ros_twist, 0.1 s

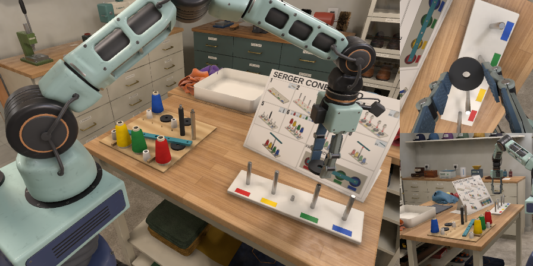R 481 -411 148, 0 0 -100, -80 -60 0, 56. Base. Camera -137 -479 597, 67 50 -54, 58 -81 -3

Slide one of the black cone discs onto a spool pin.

twist: {linear: {x: -0.066, y: -0.245, z: -0.003}, angular: {x: 0.00, y: 0.00, z: 0.00}}
gripper: {position: 0.043}
cmd_vel: {linear: {x: 0.000, y: 0.000}, angular: {z: 0.00}}
